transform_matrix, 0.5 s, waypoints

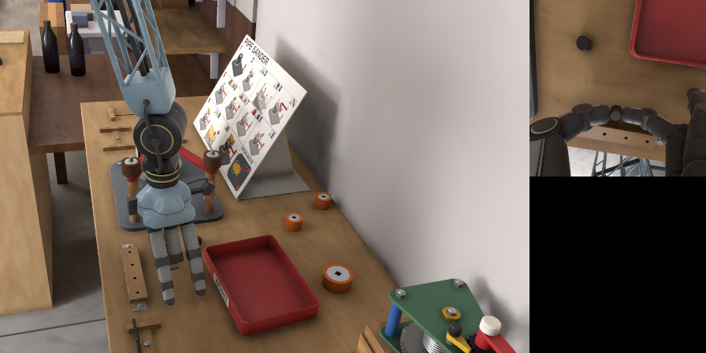R 436 -249 865, 0 0 -100, -49 -87 0, 13, tips 0 -22 158, 30 107 170, 0 14 160, -30 110 169. Camera -220 -833 1572, 75 43 -51, 53 -84 7
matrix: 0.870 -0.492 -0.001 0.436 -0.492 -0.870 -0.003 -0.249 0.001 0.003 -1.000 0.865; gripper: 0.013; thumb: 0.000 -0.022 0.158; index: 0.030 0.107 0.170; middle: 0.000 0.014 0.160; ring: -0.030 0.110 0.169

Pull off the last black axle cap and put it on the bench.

matrix: 0.870 -0.492 -0.001 0.436 -0.492 -0.870 -0.003 -0.249 0.001 0.003 -1.000 0.856; gripper: 0.000; thumb: 0.000 -0.017 0.156; index: 0.030 0.116 0.164; middle: 0.000 0.007 0.156; ring: -0.030 0.119 0.162
